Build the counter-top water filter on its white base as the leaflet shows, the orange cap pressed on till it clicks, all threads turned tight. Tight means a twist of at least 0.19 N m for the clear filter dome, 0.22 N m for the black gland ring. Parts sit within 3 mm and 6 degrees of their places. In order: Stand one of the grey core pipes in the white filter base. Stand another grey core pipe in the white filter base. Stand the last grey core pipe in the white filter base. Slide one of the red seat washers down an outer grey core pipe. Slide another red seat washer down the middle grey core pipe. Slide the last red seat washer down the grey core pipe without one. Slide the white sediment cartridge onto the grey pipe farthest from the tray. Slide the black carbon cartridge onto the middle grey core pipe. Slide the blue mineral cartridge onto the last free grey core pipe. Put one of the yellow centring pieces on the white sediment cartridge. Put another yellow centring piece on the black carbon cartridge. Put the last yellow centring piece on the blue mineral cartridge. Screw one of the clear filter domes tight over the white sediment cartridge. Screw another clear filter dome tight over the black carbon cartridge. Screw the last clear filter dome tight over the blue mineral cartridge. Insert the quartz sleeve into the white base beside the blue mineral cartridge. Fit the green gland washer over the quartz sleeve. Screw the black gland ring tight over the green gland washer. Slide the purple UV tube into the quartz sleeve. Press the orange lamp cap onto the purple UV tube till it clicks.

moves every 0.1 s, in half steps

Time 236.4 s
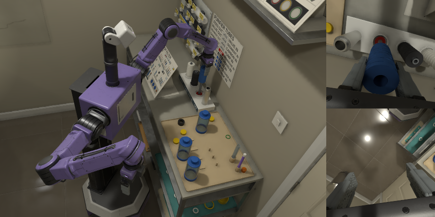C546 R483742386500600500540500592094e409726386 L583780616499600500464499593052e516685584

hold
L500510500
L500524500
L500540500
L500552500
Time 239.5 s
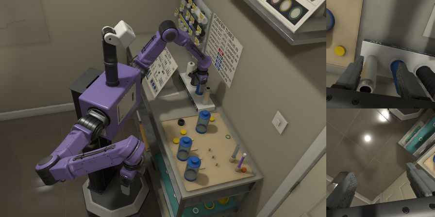C546 R483742386500600500540500592094e409726386 L573796589500600501466499594064e515683573

L453568370497504501492
L453568370497504501500
L451568370
L451568370498504499500
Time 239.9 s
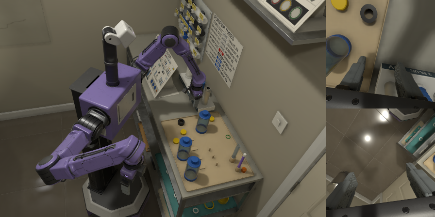C546 R483742386500600500540500592094e409726386 L564808565500600501468499595056e517684561

L451570370498504499500
L451570370498504499500
L452568372498504499500
L457564382498504499500
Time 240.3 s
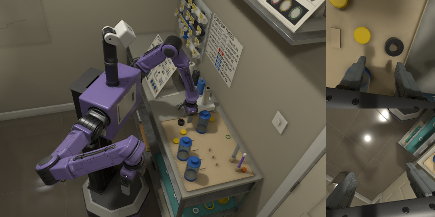C546 R483742386500600500540500592094e409726386 L556821542500600501470499595056e520689546

L466560400
L477554431
L488546460
L497530484
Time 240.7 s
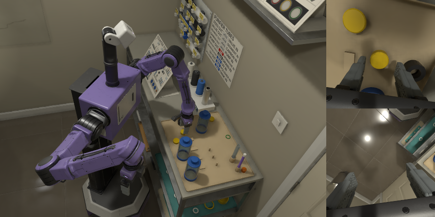C546 R483742386500600500540500592094e409726386 L551831530500600501471499596056e522696536

L499514496
hold
hold
hold
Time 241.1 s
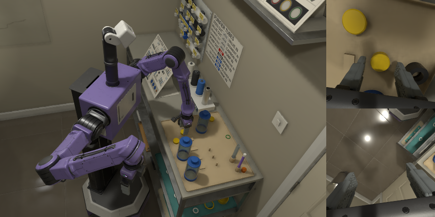C546 R483742386500600500540500592094e409726386 L551832530500600500471500596056e523698536

L502512501
L502524501
L502532501
L502528501
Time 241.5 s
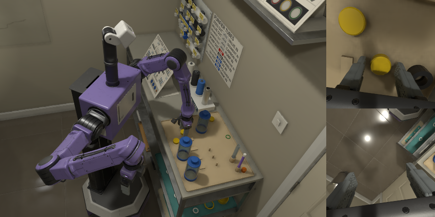C546 R483742386500600500540500592094e409726386 L552836530500600500471500596056e526700536

L500518500
hold
hold
L500500500500502500460
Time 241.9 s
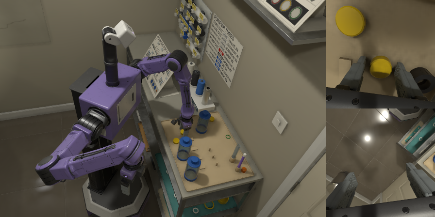C546 R483742386500600500540500592094e409726386 L552837530500600500471500596056e527702535

L500500500500502500460
L500500500500500500460
L500500500500500500490
L500500500500500500490
L500500500500500500490
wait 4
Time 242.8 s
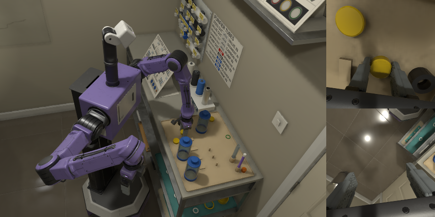C546 R483742386500600500540500592094e409726386 L552837530500600500471500596039e527702535

L503476511
L504454527
L509436560
L511432592
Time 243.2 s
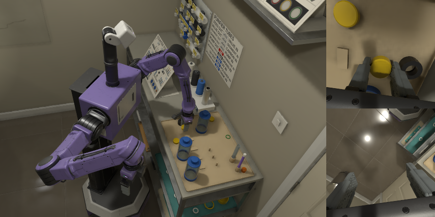C546 R483742386500600500540500592094e409726386 L553829536501600500472500596039e524697540

L518430622
L521432638
L521432644
L521432646
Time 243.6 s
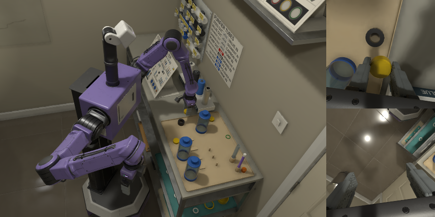C546 R483742386500600500540500592094e409726386 L557816561500600499471501596039e520687558

L521432646
L522432647
L522432649
L524432649
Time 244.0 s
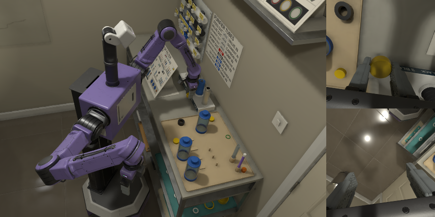C546 R483742386500600500540500592094e409726386 L560804587500600499471501596039e513681573

L523436651e479494550
L522440653e499504529
L524448656e521516513
L526458656e531526527
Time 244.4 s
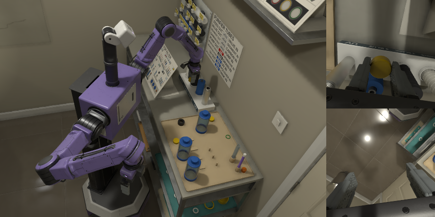C546 R483742386500600500540500592094e409726386 L564794615500600499471501596039e511682581

L527470659e540536543
L526482663e540546562
L525490664
L524494660
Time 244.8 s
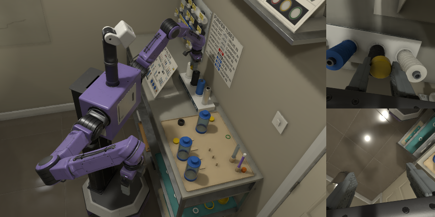C546 R483742386500600500540500592094e409726386 L569790644500600499472501596039e518689591

L524498643
L519504620
L514514583
L509522549
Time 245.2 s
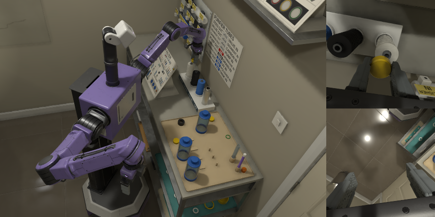C546 R483742386500600500540500592094e409726386 L572792664500600499472501596039e521701606

L505518523
hold
hold
hold
hold
